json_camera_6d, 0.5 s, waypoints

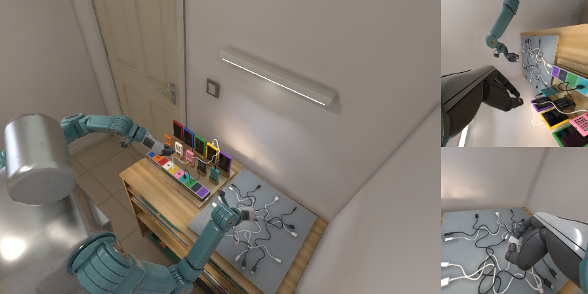R 91 286 983, -12 32 94, 99 2 12, 2, tips 18 34 106, 18 58 108, 7 44 62. L -213 12 1000, 54 10 84, -65 -58 49, 0, tips 15 -38 124, 16 -56 126, 6 -43 75. Base. Camera 1843, 9 -70 -71
{"right": {"position": [0.091, 0.286, 0.983], "rotation": [-0.019, -0.948, 0.317, 0.992, 0.021, 0.122], "gripper": 0.002, "thumb": [0.018, 0.034, 0.106], "index": [0.018, 0.058, 0.108], "middle": [0.007, 0.044, 0.062]}, "left": {"position": [-0.213, 0.012, 1.000], "rotation": [-0.533, 0.810, 0.242, -0.654, -0.577, 0.490], "gripper": 0.000, "thumb": [0.015, -0.038, 0.124], "index": [0.016, -0.056, 0.126], "middle": [0.006, -0.043, 0.075]}, "base": [0.000, 0.000, 0.000]}

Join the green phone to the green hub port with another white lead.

{"right": {"position": [0.091, 0.286, 0.983], "rotation": [-0.018, -0.948, 0.318, 0.992, 0.022, 0.122], "gripper": 0.000, "thumb": [0.020, 0.053, 0.095], "index": [0.023, 0.039, 0.094], "middle": [0.007, 0.045, 0.062]}, "left": {"position": [-0.213, 0.011, 1.000], "rotation": [-0.533, 0.810, 0.242, -0.654, -0.577, 0.490], "gripper": 0.000, "thumb": [0.015, -0.037, 0.125], "index": [0.016, -0.056, 0.126], "middle": [0.006, -0.043, 0.075]}, "base": [0.001, 0.000, -0.136]}
